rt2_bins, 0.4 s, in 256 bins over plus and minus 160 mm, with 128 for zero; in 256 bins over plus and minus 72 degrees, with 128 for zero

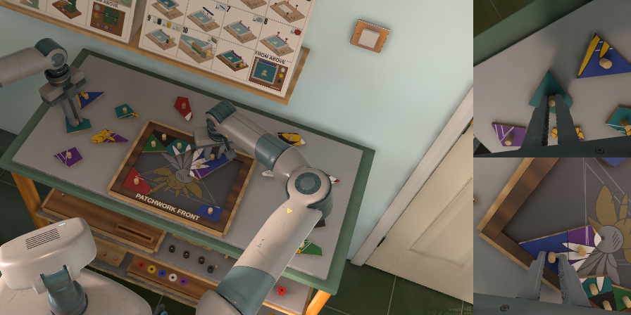R 706 -55 48, 16 10 -98, -56 83 0, 24. L 661 380 39, -7 -18 -98, 95 -32 0, 12. Base. Camera -192 -312 1451, 54 11 -83, 34 -93 10

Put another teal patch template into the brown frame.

0 127 121 152 128 129 121 208 128 119 153 128 128 131 254 128 128 128
